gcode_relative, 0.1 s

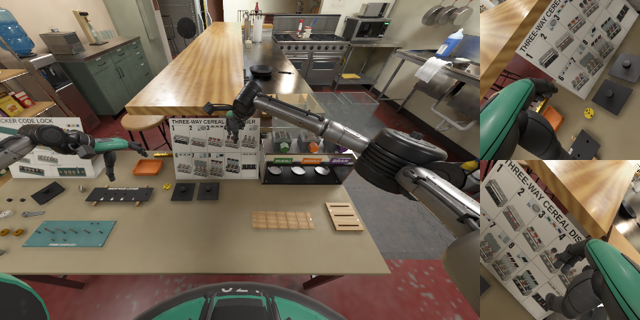R 586 24 1079, 0 1 -100, 96 27 0, 40, tips 15 19 124, 23 75 125, 6 74 125, -10 40 67, -22 39 60. L 465 386 1042, -1 1 -100, -90 44 1, 96, tips 15 17 120, 21 -111 121, 4 -111 123, -12 -112 119, -28 -109 99. Base. Head 0 45. Camera 87 0 1457, 70 0 -71, 0 -100 0

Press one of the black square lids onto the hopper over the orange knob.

T1 G91 G1 X-6.9 Y11.7 Z-19.0 A0.2 B0.1 C0.6 S40.3
